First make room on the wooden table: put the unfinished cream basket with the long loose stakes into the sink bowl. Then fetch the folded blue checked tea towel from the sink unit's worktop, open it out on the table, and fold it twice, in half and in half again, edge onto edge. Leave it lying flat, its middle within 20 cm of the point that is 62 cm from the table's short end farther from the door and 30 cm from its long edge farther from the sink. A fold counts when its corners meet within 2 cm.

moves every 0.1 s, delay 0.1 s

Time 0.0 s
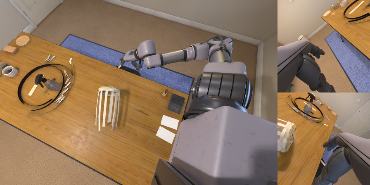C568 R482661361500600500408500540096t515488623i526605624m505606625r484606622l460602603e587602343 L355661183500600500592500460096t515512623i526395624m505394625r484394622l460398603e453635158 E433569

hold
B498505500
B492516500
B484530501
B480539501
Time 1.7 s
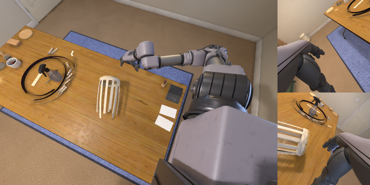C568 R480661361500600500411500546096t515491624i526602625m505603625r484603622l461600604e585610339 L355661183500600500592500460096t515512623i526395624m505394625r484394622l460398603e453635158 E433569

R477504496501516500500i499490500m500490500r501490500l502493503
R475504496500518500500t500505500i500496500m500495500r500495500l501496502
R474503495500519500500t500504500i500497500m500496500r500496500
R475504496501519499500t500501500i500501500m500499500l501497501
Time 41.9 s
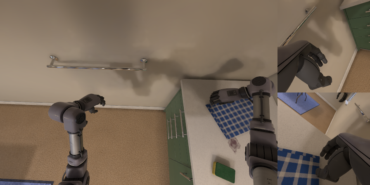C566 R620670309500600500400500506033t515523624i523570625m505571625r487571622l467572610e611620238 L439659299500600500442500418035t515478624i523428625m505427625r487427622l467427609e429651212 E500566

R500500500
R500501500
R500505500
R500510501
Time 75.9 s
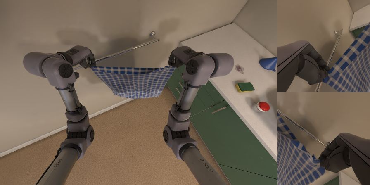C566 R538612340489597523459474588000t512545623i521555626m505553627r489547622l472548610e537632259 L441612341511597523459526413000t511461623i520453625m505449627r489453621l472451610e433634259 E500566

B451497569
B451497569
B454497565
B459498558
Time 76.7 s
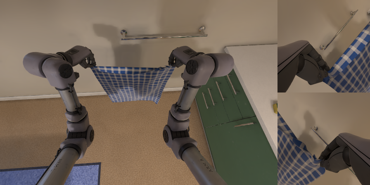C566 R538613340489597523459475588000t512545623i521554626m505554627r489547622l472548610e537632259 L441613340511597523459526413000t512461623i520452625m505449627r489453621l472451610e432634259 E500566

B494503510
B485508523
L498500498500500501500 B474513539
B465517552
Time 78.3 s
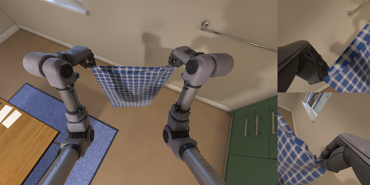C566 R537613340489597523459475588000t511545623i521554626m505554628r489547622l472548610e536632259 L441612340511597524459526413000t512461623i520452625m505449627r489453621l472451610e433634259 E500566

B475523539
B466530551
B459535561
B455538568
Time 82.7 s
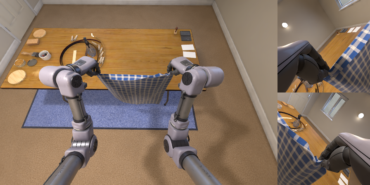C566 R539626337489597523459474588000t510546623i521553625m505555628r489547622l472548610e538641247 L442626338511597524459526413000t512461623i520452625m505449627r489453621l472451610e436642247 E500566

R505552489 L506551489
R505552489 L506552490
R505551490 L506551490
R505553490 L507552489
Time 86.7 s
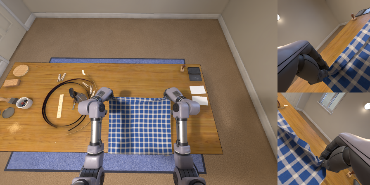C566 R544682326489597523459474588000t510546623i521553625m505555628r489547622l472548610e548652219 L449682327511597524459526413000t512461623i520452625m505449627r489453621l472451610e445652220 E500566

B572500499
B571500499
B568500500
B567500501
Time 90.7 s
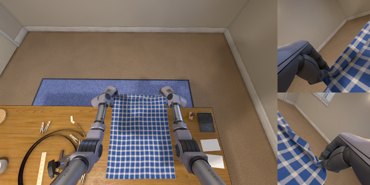C566 R545719347489597523459474588000t509546623i521553625m505555628r489547622l472548610e551644243 L449719347511597523459526413000t512461623i520452625m505449627r489453621l472451610e441644244 E500566

Rt507505496i500499498m500501497r499511501l497515502 Lt504492497i500499499m500496498r499492500l498492501
Rt506483501i501513500m500509496r498519500l496518500 Lt503511501i502483500m500485498r498481501l496481500
Rt505477502i501515500m500510497r498521501l497514500 Lt503516502m500486499r499485500l497486500
Rt503476502i501515500m500512499r499512499 Lt502518502i502482499m500486499r499492499
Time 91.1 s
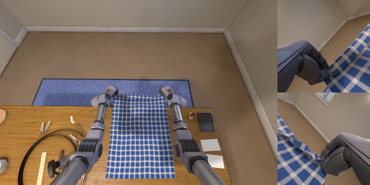C566 R545719347489597523459474588007t514539623i522560625m505561625r488561622l469563610e552644243 L449719348511597523459526413008t515464623i521442625m505440625r488440622l469438610e441644244 E500566

Rt501489501i501507500m500507500l499505499 Lt500509501i501491500m500493500r499493500l499494499
Rt500498500i500501500m500502500 Lt500502500m500497500
Li500500501
Lr500499500l500499500
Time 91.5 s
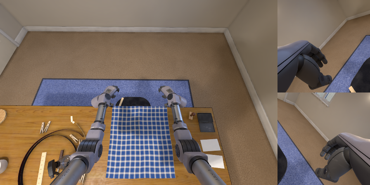C566 R545719347489597523459474588032t515523624i523570625m505570625r487569622l467569609e552644243 L449719347511597523459526413031t515476624i523430625m505430625r487431622l467430609e441644244 E500566

hold
hold
hold
R502495500499500499500t500499500i500501500m500501500r500501500l500501500 L498495500499501500500t500501500i500499500m500499500r500499500l500499500
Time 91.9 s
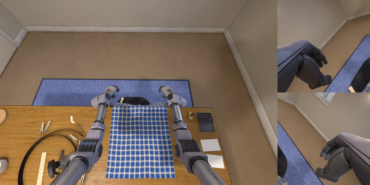C566 R545719347489597523459474588031t515524624i522569625m505569625r487569622l467570609e552644243 L449719347511597523459526413030t515476624i523430626m505430625r487431622l467430609e441644244 E500566

R505489498498499499500 L495489499497502501500
R507482494496497498500r500501500l500501500 L492482495495504502500
R510478489494495497500 L491478489494505503500
R508479480494493496500 L492479479494507504500
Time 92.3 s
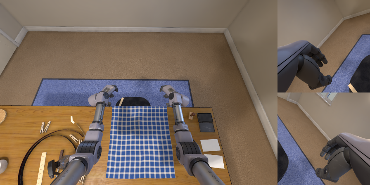C566 R547714345491598520457478588032t515523624i523570625m505570625r487570622l467571609e552645241 L447714346510598519455522413032t515476624i523429626m505429625r487430622l467429609e440645242 E500566

R505482469494492496500 L495482470494509504500
R502486459493491496500 L497486459493510504500
R500490455493490496500 L499490455493510504500
R500492456494489496500 L501492456494510504500
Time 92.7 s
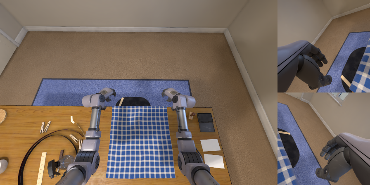C566 R549705330495600508444491583032t515523624i523570625m505570625r487570622l467571609e554649230 L444705331505600508442509419032t515477624i523429626m505429625r487430622l467429609e438648232 E500566

R499494461495491497500 L501493461495509504500
R499495472496493498500 L501494471496507502500
R499497481497495498500 L500497481497504501500
R499498492498498499500 L500499492498502501500
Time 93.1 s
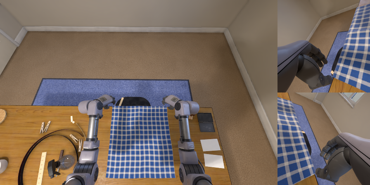C566 R549703315500600502435499576032t515523624i523570625m505570625r487570622l467571609e555651219 L444703315501600501433501426032t515477624i523429626m505429625r487430622l467429609e437651220 E500566

hold
hold
hold
hold
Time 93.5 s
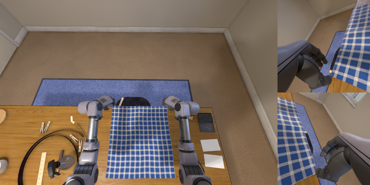C566 R549703313500600500434500575032t515523624i523570625m505570625r487570622l467571609e554651217 L444703314500600500432500426032t515477624i523429626m505429625r487430622l467429609e437651219 E500566

hold
B498500500
B492500500
B482500500
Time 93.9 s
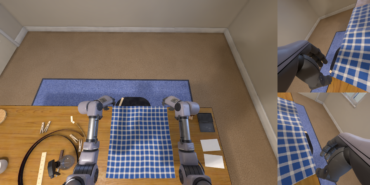C566 R549703314500600500434500575032t515523624i523570625m505570625r487570622l467571609e554652218 L444702314500600500432500426032t515477624i523429626m505429625r487430622l467429609e437651219 E500566

B473500500
B464500500
B458500500
B451500500
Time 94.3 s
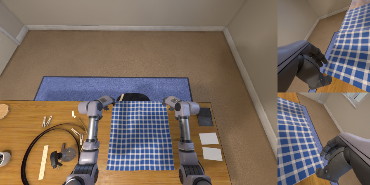C566 R549703313500600500434500575032t515523624i523570625m505570625r487570622l467571609e554651220 L444703314500600500432500426032t515477624i523429626m505429625r487430622l467429609e437651221 E500566

B444500500
B440499500
B436499500
B434500500
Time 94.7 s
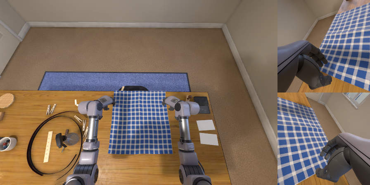C566 R549703313500600500434500575032t515523624i523570625m505570625r487570622l467571609e554651218 L444703314500600500432500426032t515477624i523429626m505429625r487430622l467429609e437651219 E500566

B431500500
B430500500
B432500500
B434500500
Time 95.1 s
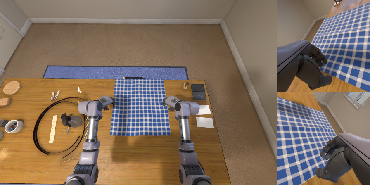C566 R549703313500600500434500575032t515523624i523570625m505570625r487570622l467571609e554651222 L444703314500600500432500426032t515477624i523429626m505429625r487430622l467429609e437651223 E500566

B438499500
B442499500
B447500500
B452500500
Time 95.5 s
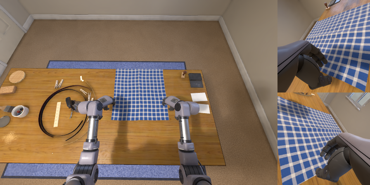C566 R549703313500600500434500575032t515523624i523570625m505570625r487570622l467571609e554651218 L444703314500600500432500426032t515477624i523429626m505429625r487430622l467429609e437651219 E500566

B459500500
B468500500
B476500500
B484500500
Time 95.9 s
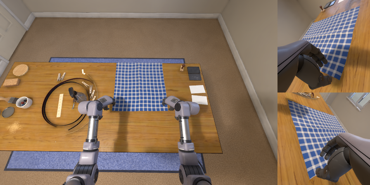C566 R549703313500600500434500575032t515523624i523570625m505570625r487570622l467571609e554651219 L444703314500600500432500426032t515477624i523429626m505429625r487430622l467429609e437651220 E500566

hold
hold
hold
hold
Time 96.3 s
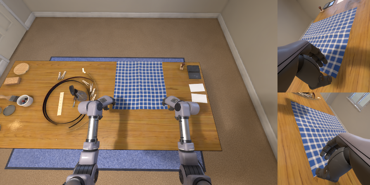C566 R549703313500600500434500575032t515523624i523570625m505570625r487570622l467571609e554651217 L444702314500600500432500426032t515477624i523429626m505429625r487430622l467429609e437651219 E500566

hold
hold
R497508507 L504508507
R493517514 L509517515
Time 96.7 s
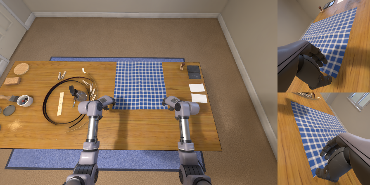C566 R549703313500600500434500575032t515523624i523570625m505570625r487570622l467571609e554651218 L444703314500600500432500426032t515477624i523429626m505429625r487430622l467429609e437651219 E500566

R489524522 L513524524
R488530525 L515530527
R491529518 L512529520
R496524509 L506524509501501500500
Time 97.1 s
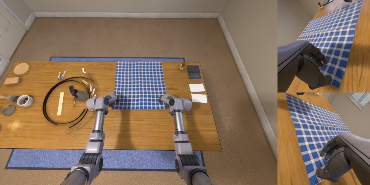C566 R545713322500600500434500575032t515523624i523570625m505570625r487570622l467571609e551649228 L449713323500600499432500426032t515477624i523429626m505429625r487430622l467429609e442649230 E500566

R498519502500501500500 L502519501
R499513501 L500513500
R500506500 L500506501
hold
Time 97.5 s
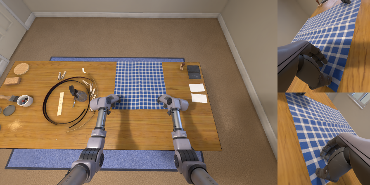C566 R543722324500600500434500575032t515523624i523570625m505570625r487570622l467571609e550648233 L451722326500600500432500427032t515477624i523429626m505429625r487430622l467429609e443648234 E500566

hold
hold
R500501500 L500501500
R500502500 L500502500
R500502500 L500502500
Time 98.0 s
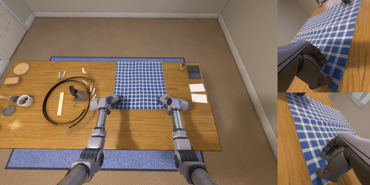C566 R543722324500600500434500575032t515523624i523570625m505570625r487570622l467571609e550648232 L451722326500600500432500427032t515477624i523429626m505429625r487430622l467429609e443648235 E500566

R500502500 L500502500
R500503497t500503500i500499500r500497500l500498500 L500502497
R500503492t500507499i500497500m500499500r500495500l501495500 L499503492
R500503484t500510498i500496499m500498499l501496500 L499503484
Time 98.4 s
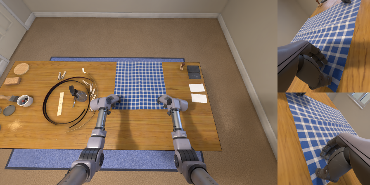C566 R543723324500600500434500575032t515523624i523570625m505570625r487570622l467570609e550648232 L451723326500600500432500427032t515477624i523430625m505429625r487430622l467429609e443648234 E500566

R499503475t501507499i500496499m500498500r500497500l501497500 L499503474t500501501
R499503468t500501500i500498500r500498500 L500503468i500501500
R499503466t500498501r500498500l500498500 L500503466
R499503467t500496501 L500504467
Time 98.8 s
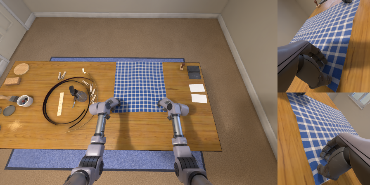C566 R543723316500600501434500576021t515532623i522567624m505568625r488565622l468566609e550651223 L451723317500600501432501427031t515475624i523429626m505429625r487430622l467429609e443650225 E500566

R499503466r500498500l500498500 L500504466i500501499
R499504466t500497501m500499500 L499504465t500503500
R500504467 L499504466t501504500i500501500
R499504466t500497501i500500501 L499503466
